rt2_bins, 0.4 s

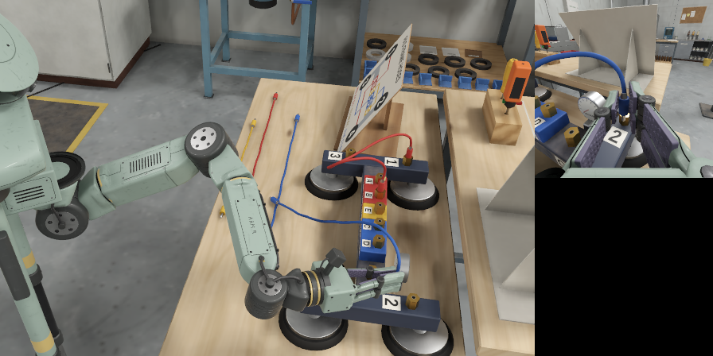R 745 -503 194, 98 -16 -11, -16 -99 1, 13. Base. Camera 208 -1067 1023, 34 70 -62, 90 -43 1

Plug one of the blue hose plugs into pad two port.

0 161 119 113 131 124 126 255 128 128 128
